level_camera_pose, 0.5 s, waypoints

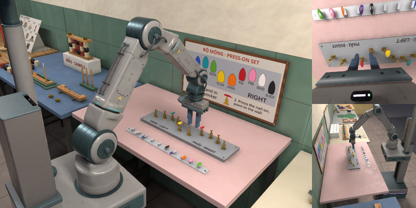R 171 665 1130, 0 100 0, -72 0 69, 30. Base. Camera 1581, 0 45 89, 100 -1 0
R543666532500600500428500569030 B500500500

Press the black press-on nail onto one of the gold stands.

R516675516500600500428500569030
